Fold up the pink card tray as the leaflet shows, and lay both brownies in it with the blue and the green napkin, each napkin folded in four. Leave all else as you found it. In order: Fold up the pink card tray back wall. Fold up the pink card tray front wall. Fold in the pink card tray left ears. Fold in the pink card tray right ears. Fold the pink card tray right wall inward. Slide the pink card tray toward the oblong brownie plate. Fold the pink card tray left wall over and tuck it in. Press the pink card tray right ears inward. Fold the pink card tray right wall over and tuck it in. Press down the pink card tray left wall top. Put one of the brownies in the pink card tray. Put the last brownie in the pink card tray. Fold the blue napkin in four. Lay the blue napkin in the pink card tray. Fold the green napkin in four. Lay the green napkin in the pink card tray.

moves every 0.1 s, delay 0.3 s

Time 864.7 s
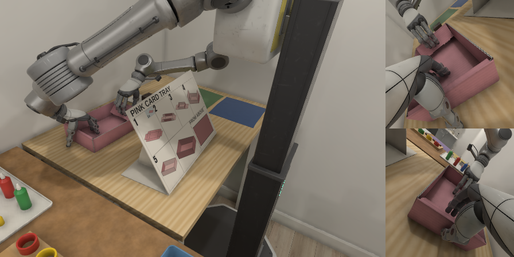C533 R439648507492599489445486418036t515526634i524578635m507579635r489576631e538586542 L403654461501600502444502417104t509510633i525388635m506381634r489387632e433558385

R501504500503500498500t499500500i500500499m500501500 Lm501514503
R501503501t499497500i500501500m500499500r500501500 Lm501515503
R501503501502500499500t500499500i500500501m500499500r500499500 Lm501516503
R501503501502500499500t500505499i500496500m500498499r500496500 Lm501517503
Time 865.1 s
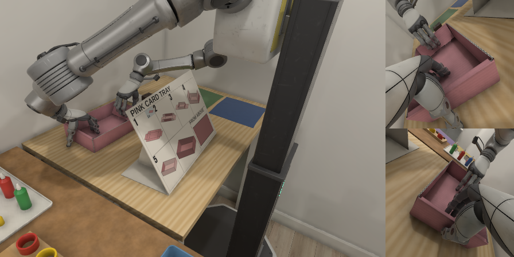C533 R439649507496600495444494417032t515528633i525576635m507577635r489576631e535585543 L403654461501600502444502417104t509510633i525388635m506382634r489387632e433558385

R501502501502500499500t500506499 Lm501517502
Rt500505499m500498500
Rt500504500r500499500
R501500500t500505499i499496499r500499500 Lm500513502
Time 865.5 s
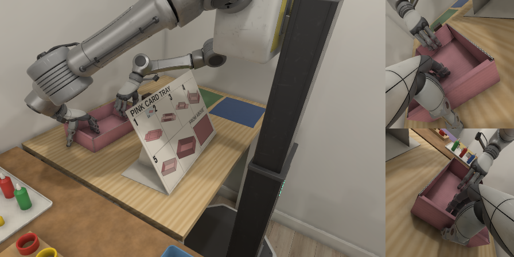C533 R439650508498600498444497417031t515529633i525576635m507576634r489574631e534584543 L403654461501600503444502417104t509510633i525388635m507386635r489387632e433558384

Rt500506499i499495499m500498500r500498500
R501501500t500503500i500497500r500499500 Lm500510502
R501503500t500501500i500499500m500499500
R500505499501500499500 Lm500509502
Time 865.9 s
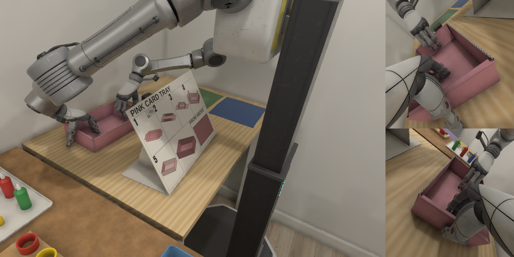C533 R440650508498600499444498417028t515531633i525575635m507575635r489573631e534584543 L403654461501600503444502417104t509510633i525388635m507390635r489387632e433558384

R500507499
R500507499501500499500t499500500i500501500 Lm499508502
R501505500t500507499i500497500m500499500r500499500
Rt501514496i500492498m500497499r500498499 Lm499507502
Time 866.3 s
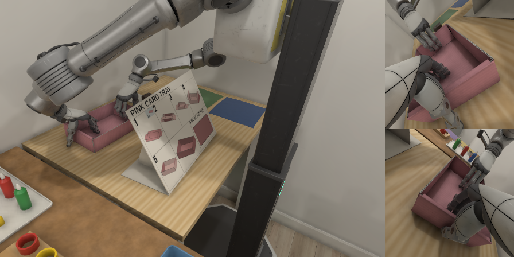C533 R439651508499600499444499417028t515530634i525574635m507574635r489573631e533584543 L403654461501600503444502417104t509510633i525388635m507390635r489387632e433558384

R502501501t502524492i499487497m500493498r500496499
R502501501t503528490i498485496m499492498r500495499 Lm500507502
Rt502527490i498485496 Lm500506502
R502501501t502527490i499485496m500492498
